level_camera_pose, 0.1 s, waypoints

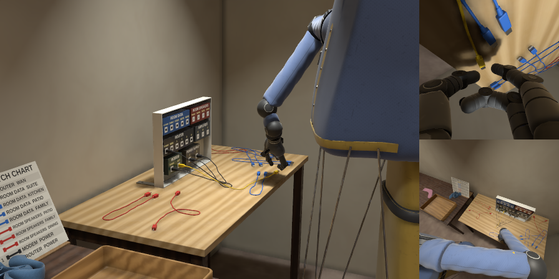R 317 696 2417, 13 78 62, -61 -43 67, 0, tips 0 -28 170, 15 13 178, -15 -25 119. Base. Camera 1573, 0 23 97, 100 0 0
R579674854513578562439457567000t500500500i500500500m500500500 B500500500

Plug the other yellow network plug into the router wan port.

R579677854513578562439457567000t500500499i500500499
